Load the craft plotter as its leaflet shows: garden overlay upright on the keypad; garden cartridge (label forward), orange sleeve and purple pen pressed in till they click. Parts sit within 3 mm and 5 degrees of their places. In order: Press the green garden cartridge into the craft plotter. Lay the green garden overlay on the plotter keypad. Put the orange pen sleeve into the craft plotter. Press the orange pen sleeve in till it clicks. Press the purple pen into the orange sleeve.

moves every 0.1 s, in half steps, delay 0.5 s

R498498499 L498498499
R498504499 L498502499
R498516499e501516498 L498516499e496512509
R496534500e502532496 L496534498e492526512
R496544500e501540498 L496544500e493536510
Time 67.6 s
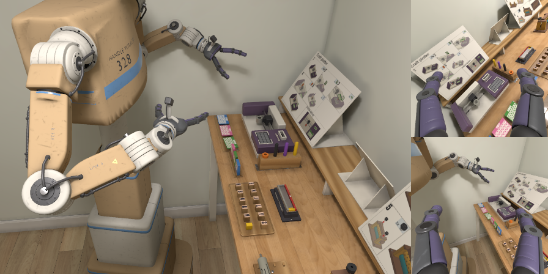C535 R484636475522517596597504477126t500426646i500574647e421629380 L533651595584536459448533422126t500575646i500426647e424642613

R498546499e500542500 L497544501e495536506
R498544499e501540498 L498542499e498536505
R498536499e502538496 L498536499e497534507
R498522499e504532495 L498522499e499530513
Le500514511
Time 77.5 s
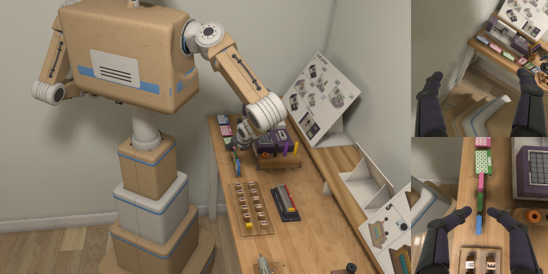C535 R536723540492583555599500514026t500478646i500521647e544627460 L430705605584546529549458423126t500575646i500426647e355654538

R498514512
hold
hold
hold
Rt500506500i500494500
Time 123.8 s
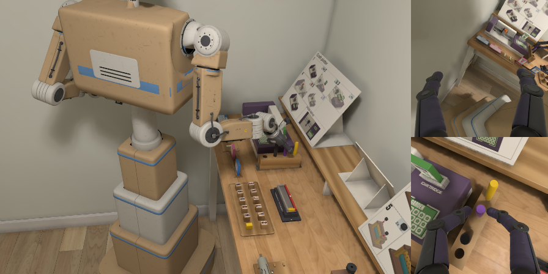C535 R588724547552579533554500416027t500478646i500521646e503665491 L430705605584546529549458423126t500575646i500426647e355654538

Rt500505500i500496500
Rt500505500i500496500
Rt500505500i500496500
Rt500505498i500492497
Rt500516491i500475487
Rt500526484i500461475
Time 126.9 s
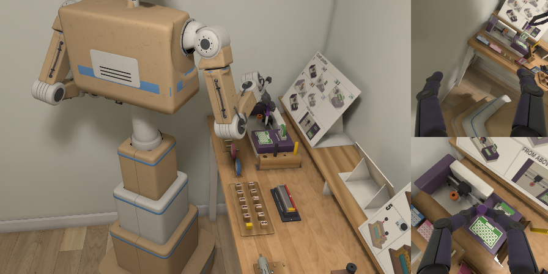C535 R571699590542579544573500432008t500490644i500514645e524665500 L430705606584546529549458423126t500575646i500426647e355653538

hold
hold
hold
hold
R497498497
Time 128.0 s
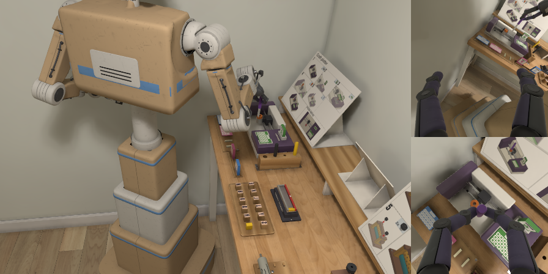C535 R565699604538579548578501438008t500490644i500514645e529665511 L430705606584546529549458423126t500575646i500426647e355654538

R509508544497498497500
R507510528
R501514509
R499520497
R499526497e510496495
R499532497
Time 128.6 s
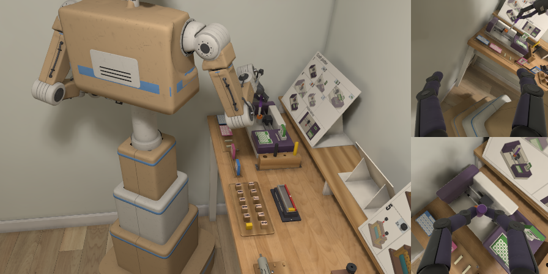C535 R567700611539579547578498438008t500490644i500514645e533664517 L430705606584546529549458423126t500575646i500426647e355654538

R499536497
R498536499
R498530499
R499516497t500526485i500459472
R497504497
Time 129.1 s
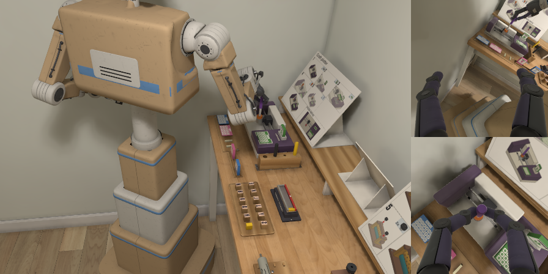C535 R568706615539579547579497438008t500490644i500514645e536663520 L430705606584546529549458423126t500575646i500426647e355653537

hold
hold
R501504498
R501512498
R498516499
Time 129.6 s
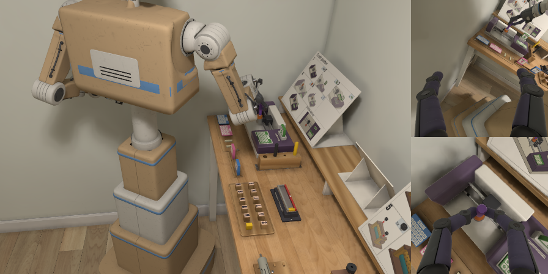C535 R568715615539579547579497438008t500490644i500514645e536663520 L430705606584546529549458423126t500575646i500426647e355654538

R497518497
R499518497498500499500
hold
R500510496t500527484i500460474
R500502496
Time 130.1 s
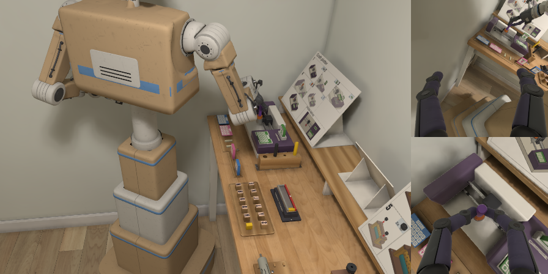C535 R568716615539579547579498439008t500490644i500514645e536663520 L430705606584546529549458423126t500575646i500426647e355654538

R501496498
R499492497
hold
hold
R499494497t500521489i500468482
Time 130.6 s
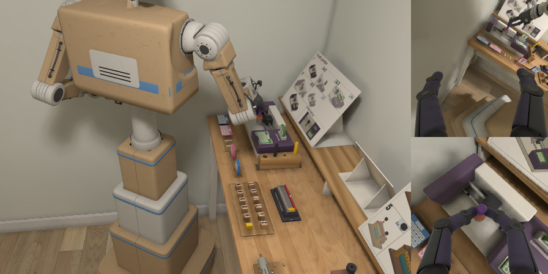C535 R568716615540578548579497438008t500490644i500514645e536663520 L429705605584546529549458423126t500575646i500426647e355654538

R499496497t500508497i500488496
R499498497t500499500i500501500
Rt500497500i500503500
Rt500496500i500504500
R499494497t500481500i500517500
R490478488t500478500i500517500
R479460475t500485500i500513500e507498470
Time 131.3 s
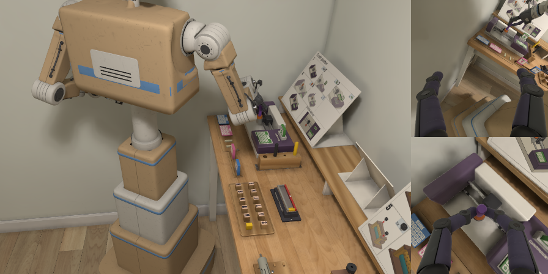C535 R568716615540579547579497438009t500489645i500514646e535663520 L430705606584546529549458423126t500575646i500426647e355653537

R471444457e508498456
R468436443e505498446
R469444429e503496435
R474456420e502490426
R481468431
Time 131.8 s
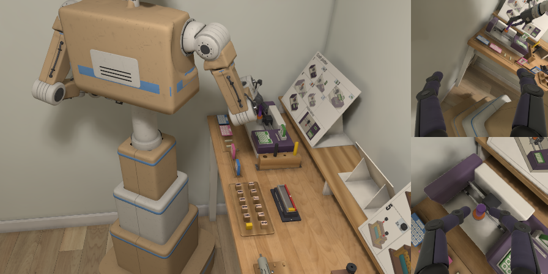C535 R567714614540579547579497438039t500472646i500528646e535663519 L430705606584546529549458423126t500575646i500426647e355654538

R486478450
R493490474
Rt500500501
hold
hold
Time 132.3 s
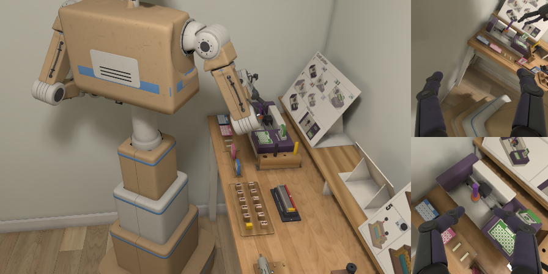C535 R560700598540579547579497439050t500466645i500533646e537662503 L430705606584546529549458423126t500575646i500426647e355654538

hold
hold
hold
hold
hold
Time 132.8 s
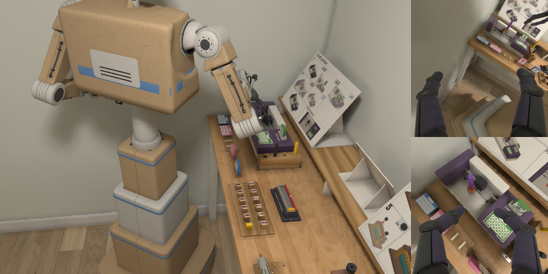C535 R558698591540579547579497439050t500466646i500533646e537660497 L430705606584546529549458423126t500575646i500426647e355654538

hold
hold
hold
hold
hold
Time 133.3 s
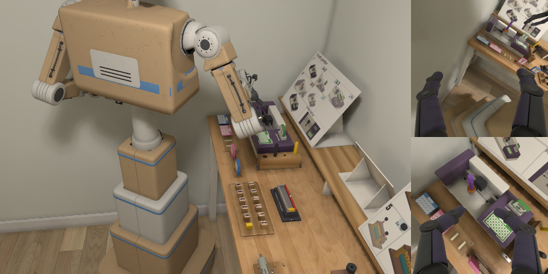C535 R558698591540579547579497438050t500466646i500533646e537660497 L430705606584546529549458423126t500575646i500426647e355653538

hold
hold
hold
hold
hold
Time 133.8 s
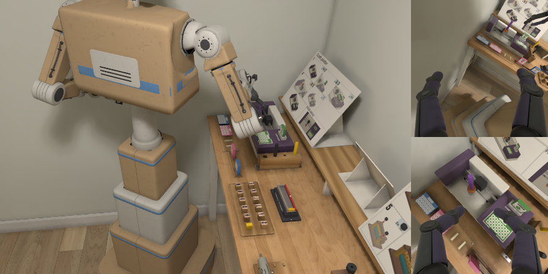C535 R558698591540579547579497438050t500466646i500533646e537660497 L430705606584546529549458423126t500575646i500426647e355654538

done
